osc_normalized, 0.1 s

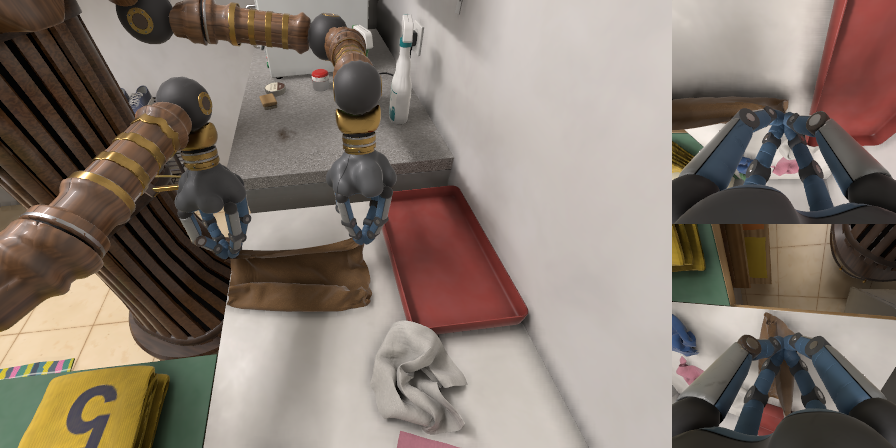R 466 -153 923, 13 -27 -95, 36 91 -21, 3, tips 0 -10 179, 10 -1 180, -2 12 179, -11 2 180. L 721 -34 924, 13 -27 -95, 36 91 -21, 0, tips 0 10 179, 13 1 178, 1 -8 181, -9 0 181. Base. Camera 834 -444 1419, -26 62 -74, 94 33 -5

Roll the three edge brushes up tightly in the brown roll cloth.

[-0.010, 0.026, -0.014, 0.010, 0.002, 0.000, 1.00, 0.000, 0.000, 0.000, 0.000, 0.000, 0.000, 0.000, 0.000, 0.000, 0.000, 0.000, 0.000, -0.009, 0.026, -0.016, 0.005, 0.009, 0.000, 1.00, 0.000, 0.000, 0.000, 0.000, 0.000, 0.000, 0.000, 0.000, 0.000, 0.000, 0.000, 0.000, 0.000, 0.000, 0.000]
